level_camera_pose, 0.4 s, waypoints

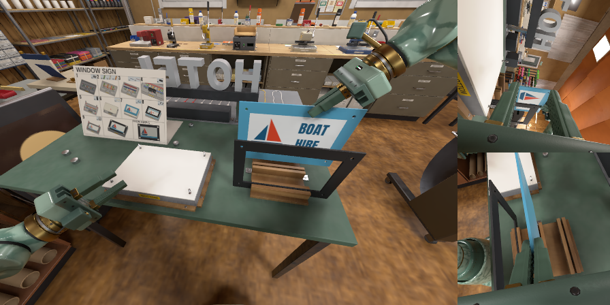R 210 187 343, -64 76 10, 16 0 99, 4. L -290 322 230, 66 -7 75, -3 -100 -7, 40. Base. Head 0 44. Camera 450, 0 69 72, 100 0 0
R552547336436576510516500599004 L428581308566493575497400493040 B500500500 E500500

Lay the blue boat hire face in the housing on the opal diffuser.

R548510336434575508517505598000 L436558311580460545479411459040
